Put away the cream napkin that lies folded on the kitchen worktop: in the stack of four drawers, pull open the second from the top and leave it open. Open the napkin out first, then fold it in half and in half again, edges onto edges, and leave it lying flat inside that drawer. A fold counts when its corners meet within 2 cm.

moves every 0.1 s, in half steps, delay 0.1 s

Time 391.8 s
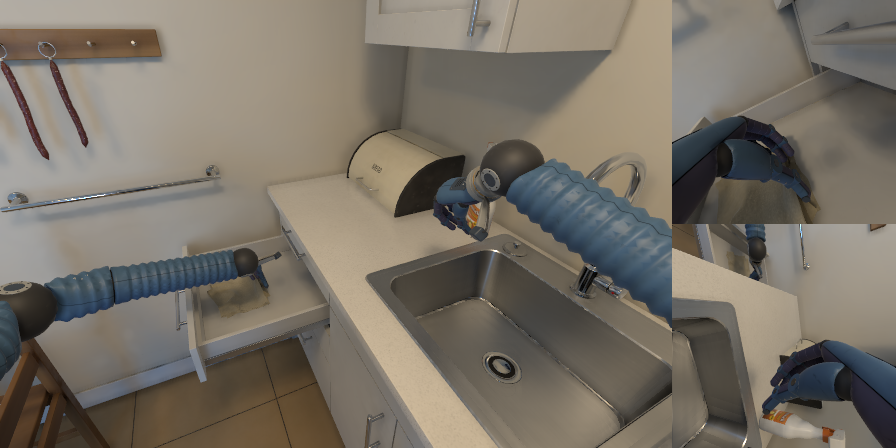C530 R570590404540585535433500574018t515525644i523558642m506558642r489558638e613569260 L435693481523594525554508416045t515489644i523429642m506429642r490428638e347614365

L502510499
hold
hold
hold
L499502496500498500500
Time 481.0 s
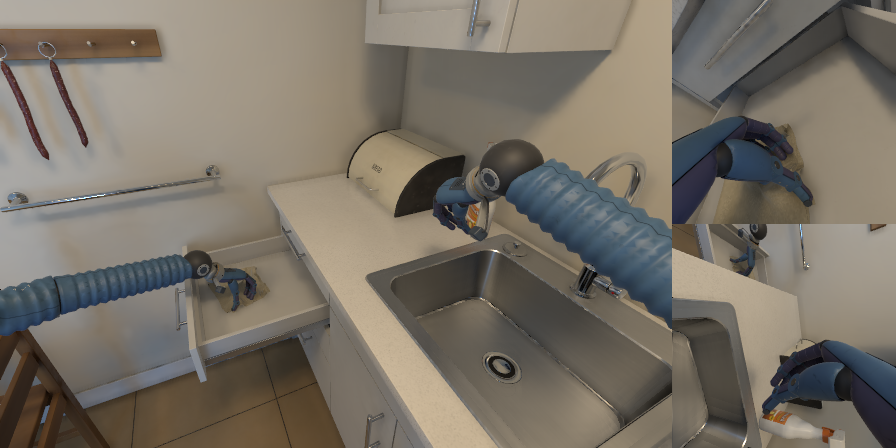C530 R570590404540585535433500574018t515525644i523558642m506558642r489558638e613570260 L420701461508600496438501422054t515493644i523424642m506424642r489423638e324615355

hold
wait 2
L501498497
L501500497
hold
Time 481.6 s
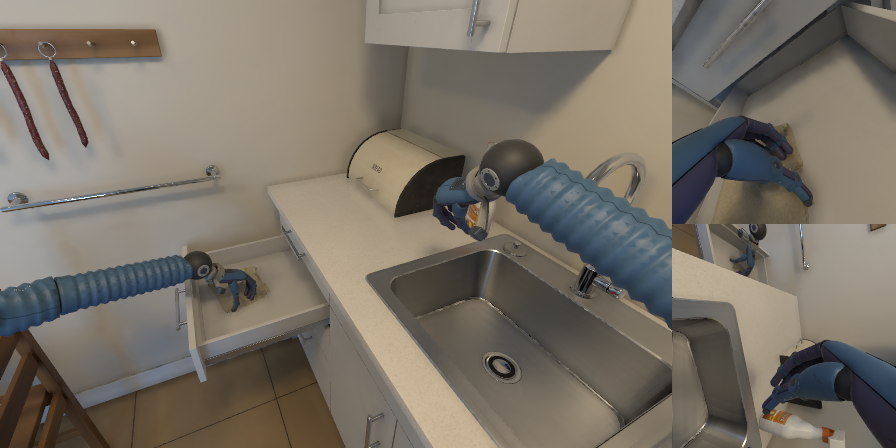C530 R570590404540585535433500574018t515525644i523558642m506558642r489558638e613570260 L420702461508600496438502422054t515493644i523424642m506425642r489423638e325615355

hold
L499500498
hold
Lm500499501
Lt499499500
Lm499499501
L501500497
hold
L499502498504500499500
L499502496503500497500
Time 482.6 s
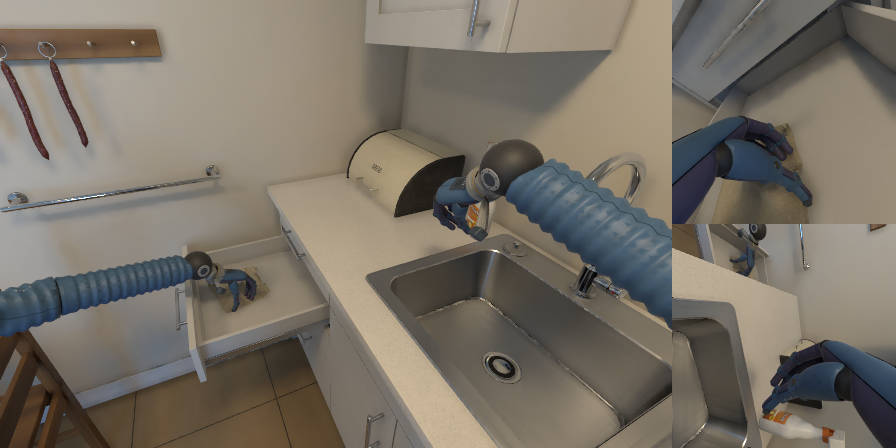C530 R570590404540585535433500574018t515525644i523558642m506558642r489558638e613570260 L420702461508600496438502422054t515493644i523424642m505425642r489423638e325615355

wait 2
Lm501499500
hold
L499502498502502499500t500502500i500498500m501497500r500499500
L497502497
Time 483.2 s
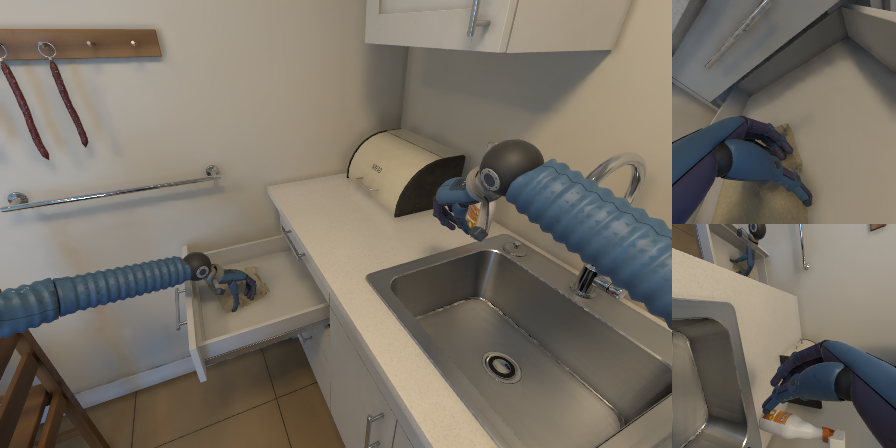C530 R570590404540585535433500574018t515525644i523558642m506558642r489558638e613570260 L420702461509600497438503422054t515493644i523424642m506424642r489423638e324615355

L496502495502504499500t500503500i500497500m500496500r500497500
L496502495500506500500t500503500r500498500
L494502496500506500500t500505499i500498500m500497500r500497500
L494502496502506499500m500499500
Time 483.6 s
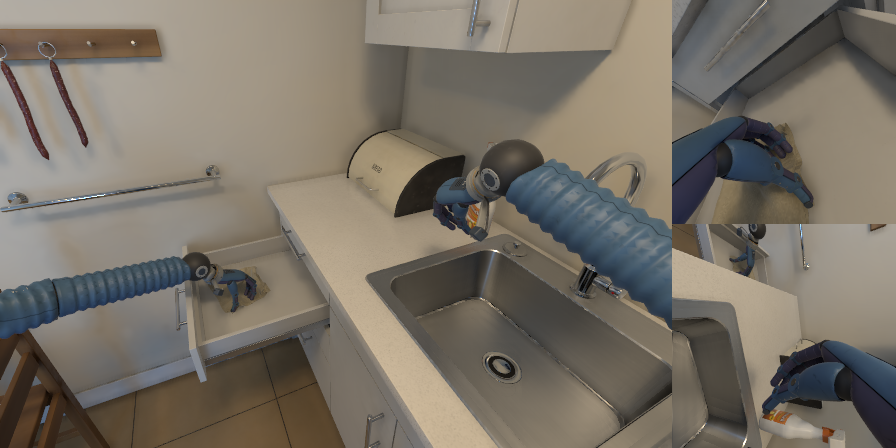C530 R570590404540585535433500574018t515525644i523558642m506558642r489558638e613570260 L420702461509600497436503424059t515495644i523422642m506420642r489421638e324616355

L494502496502504499500t499505499i500497500m500498500r500497500
L494502494500504500500
L494502494500506500500t499505499i500497500m500498500r500497500
L494502496500506500500
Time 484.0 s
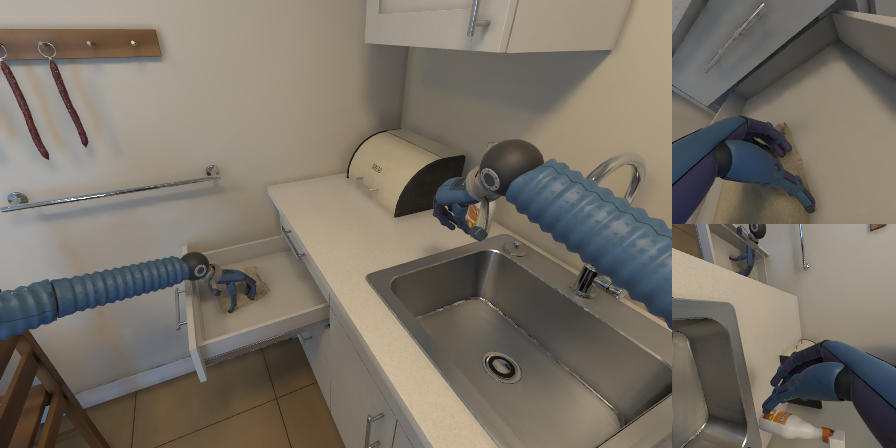C530 R570589404540585535433500574018t515525644i523558642m506558642r489558638e613570260 L419702461509600497433504426067t515500643i523419642m506418642r489418638e323616354

Lm499499500
L497500497
Lt500497501i500502500m500501500r500503500
Lt500493502i500504500m500502500r500506500
